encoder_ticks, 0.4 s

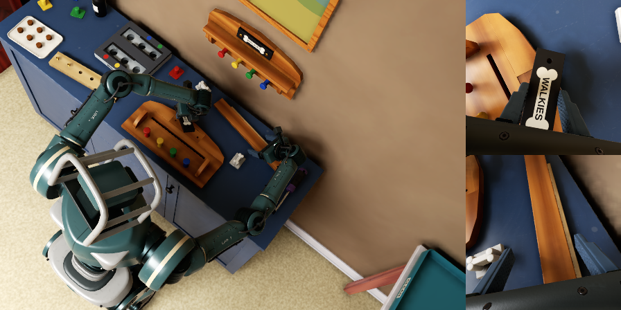R joints 68 21 -46 36 -89 81 -77, 651 -170 44, 11 67 -74, 99 -16 0, 87. L joints 106 9 -125 70 -73 81 104, 542 120 67, 0 30 -95, 77 -61 -19, 42. Torso joints 333. Base. Camera -149 -333 1671, 39 12 -91, 61 -78 16
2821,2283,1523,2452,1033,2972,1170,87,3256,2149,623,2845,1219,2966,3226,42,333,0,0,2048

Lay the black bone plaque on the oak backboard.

2822,2281,1523,2445,1033,2971,1165,87,3244,2092,612,2829,1198,3010,3456,32,334,0,0,2048
